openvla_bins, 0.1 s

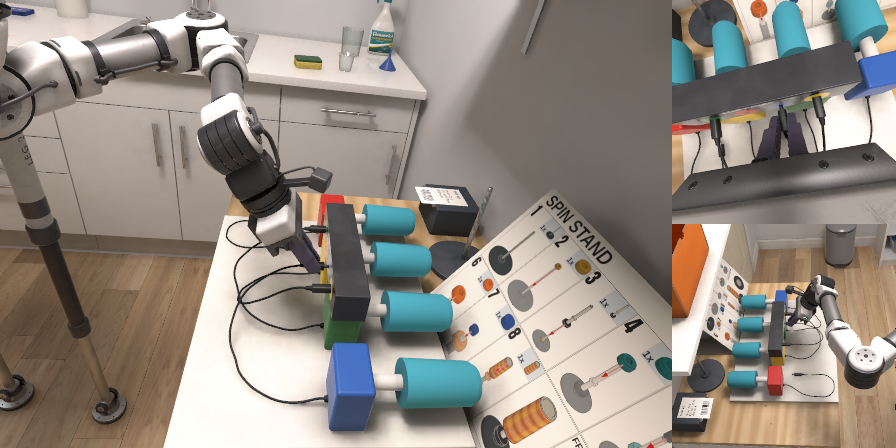R -38 58 644, 43 72 55, 7 58 -81, 11. Camera 553, 13 -81 -57

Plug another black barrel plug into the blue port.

131 128 128 128 128 128 0
